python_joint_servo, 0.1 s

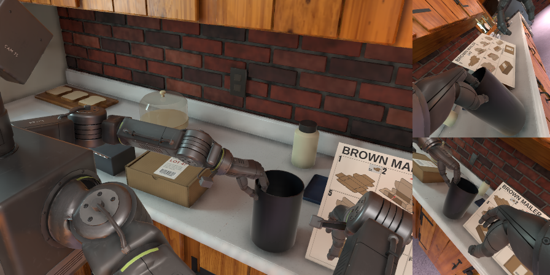R joints 115 118 -102 113 104 -62 -15, 356 -488 1088, 10 19 -98, 98 17 14, 50, tips 12 8 104, 18 71 105, 3 71 105, -11 71 102, -23 73 92. L joints 81 -9 -90 80 42 -42 46, 470 -299 1059, 20 -30 -93, -46 81 -36, 0, tips 13 -34 103, 17 -45 105, 4 -41 105, -11 -40 102, -24 -53 91. Torso joints 779. Base. Camera -226 -523 1589, 79 42 -46, 47 -88 0
right.servo_j([2.005, 2.066, -1.785, 1.966, 1.815, -1.090, -0.270])
right.gripper.move(0.050)
right.move_thumb(0.012, 0.008, 0.104)
right.move_index(0.018, 0.071, 0.105)
right.move_middle(0.003, 0.071, 0.105)
right.move_ring(-0.011, 0.071, 0.102)
right.move_little(-0.023, 0.073, 0.092)
left.servo_j([1.417, -0.158, -1.566, 1.394, 0.741, -0.738, 0.794])
left.gripper.move(0.000)
left.move_thumb(0.013, -0.034, 0.103)
left.move_index(0.017, -0.045, 0.105)
left.move_middle(0.004, -0.041, 0.105)
left.move_ring(-0.011, -0.040, 0.102)
left.move_little(-0.024, -0.053, 0.091)
torso.move(0.779)
base.move(0.000, 0.000, 0.000)

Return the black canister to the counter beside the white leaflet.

right.move_middle(0.003, 0.070, 0.105)
right.move_little(-0.023, 0.072, 0.092)
left.servo_j([1.401, -0.156, -1.569, 1.399, 0.711, -0.733, 0.805])
left.move_thumb(0.012, -0.066, 0.083)
left.move_index(0.016, -0.024, 0.094)
left.move_middle(0.005, -0.030, 0.097)
left.move_ring(-0.010, -0.036, 0.100)
left.move_little(-0.023, -0.053, 0.091)
